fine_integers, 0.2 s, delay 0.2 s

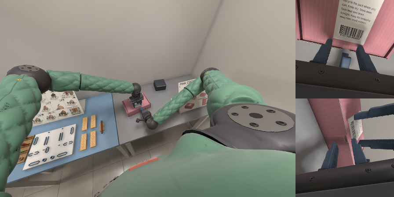R 583 -227 74, 92 -1 -40, 40 -1 92, 30. L 631 -215 102, 0 0 -100, -1 -100 0, 54. Base. Head -29 50. Camera 135 -44 828, 55 -31 -77, -49 -87 0
58327,-22743,7423,15151,14904,9834,3004,63137,-21496,10156,-31402,128,-49,5408,0,0,0,-5069,8744

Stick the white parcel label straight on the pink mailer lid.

58011,-28812,12183,17013,16509,8744,4762,62929,-13804,16163,-31414,98,22,6587,-2,-1,0,-5068,8740
